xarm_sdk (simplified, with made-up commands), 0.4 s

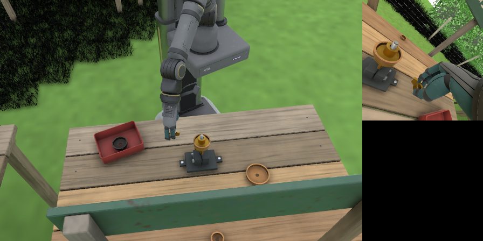R 472 -357 934, 0 0 -100, 77 -64 1, 12, tips 13 26 104, 20 50 105, 5 50 105. Camera 1015 -580 1740, -56 27 -78, 46 89 -3
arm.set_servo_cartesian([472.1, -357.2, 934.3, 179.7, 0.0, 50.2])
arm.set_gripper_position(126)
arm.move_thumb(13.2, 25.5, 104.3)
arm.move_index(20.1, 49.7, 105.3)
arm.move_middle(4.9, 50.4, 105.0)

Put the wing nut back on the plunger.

arm.set_servo_cartesian([531.9, -298.4, 998.6, 179.6, 0.0, 58.5])
arm.set_gripper_position(0)
arm.move_thumb(14.2, 37.6, 101.3)
arm.move_index(19.1, 43.7, 103.2)
arm.move_middle(4.9, 44.3, 102.0)
